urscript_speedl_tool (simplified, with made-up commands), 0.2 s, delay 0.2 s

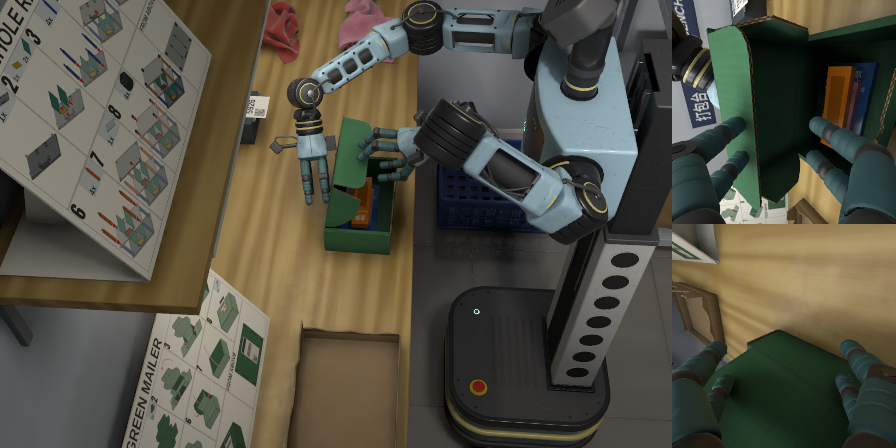R -84 1339 1153, 10 78 -62, -2 63 78, 104, tips 19 -60 131, 19 60 131, -19 60 131, -19 -60 131. L 43 1259 1167, -79 60 9, 60 80 -7, 57, tips 19 31 131, 19 -42 129, -19 -43 129, -19 31 131. Base. Camera 2235, -3 78 62, 100 3 0

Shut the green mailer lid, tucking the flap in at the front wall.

right: speedl(in_tool([-0.039, -0.009, -0.001, -0.02, 0.01, -0.63]), a=5)
right: rq_move(17)
right: set_thumb([0.000, 0.000, 0.000])
right: set_index([0.000, 0.000, 0.000])
right: set_middle([0.000, 0.000, 0.000])
right: set_ring([0.000, 0.000, 0.000])
left: speedl(in_tool([0.004, 0.123, 0.007, -0.16, 0.01, 0.00]), a=5)
left: rq_move(138)
left: set_thumb([0.000, 0.000, 0.000])
left: set_index([0.000, 0.024, 0.004])
left: set_middle([0.000, 0.024, 0.004])
left: set_ring([0.000, 0.000, 0.000])
set_base([0.000, 0.000, 0.00])
